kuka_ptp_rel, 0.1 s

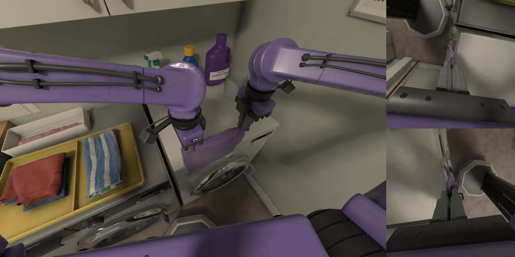R joints 152 55 49 123 -23 -104 -21, 390 -217 211, 0 0 -100, -96 -29 0, 9. L joints 145 14 68 112 -15 -85 29, 330 -22 211, 0 0 -100, 96 29 0, 5. Torso joints 706. Base. Head -8 52. Camera 125 -11 565, 61 -9 -79, -14 -99 0

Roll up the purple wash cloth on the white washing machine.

R: PTP_REL {A1 -1.47, A2 -1.07, A3 0.25, A4 -1.43, A5 -0.80, A6 0.88, A7 -0.91}
R: GRIP(8.4)
L: PTP_REL {A1 -0.91, A2 0.34, A3 -0.49, A4 -0.50, A5 -0.86, A6 -0.18, A7 -0.52}
L: GRIP(2.4)
